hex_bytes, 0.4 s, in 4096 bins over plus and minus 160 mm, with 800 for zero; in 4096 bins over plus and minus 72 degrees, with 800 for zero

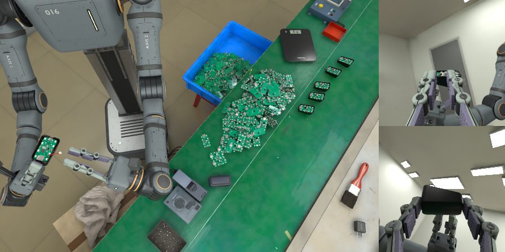R -358 619 174, 63 -70 33, -4 -46 -89, 66. L -275 609 164, -86 -46 22, 15 20 97, 16. Camera 1135, 1 93 38, 100 -1 0

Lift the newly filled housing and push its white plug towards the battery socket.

7E692F8FA72686A7AB78E9386EE85B8558CF7A9E1A
